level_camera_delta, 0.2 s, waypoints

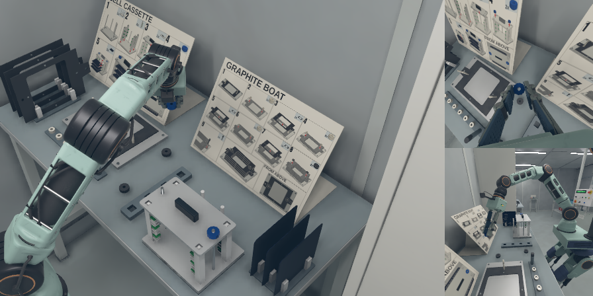R -138 949 1140, -2 87 50, 100 0 5, 27. Base. Camera 1135, 1 70 71, 100 -1 0

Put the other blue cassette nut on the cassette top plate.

R487477440500461502474 B500500500
